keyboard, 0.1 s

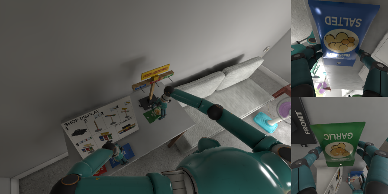R 164 880 486, -20 97 -16, 55 -2 -83, 90, tips 0 -55 146, 12 52 146, -12 53 147. L -70 936 193, 24 96 12, -50 2 87, 90, tips 0 55 146, 12 -51 146, -12 -52 147. Base. Camera 968, 7 81 58, 100 -9 0

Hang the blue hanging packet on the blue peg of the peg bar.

R> x15 L> r13 x15
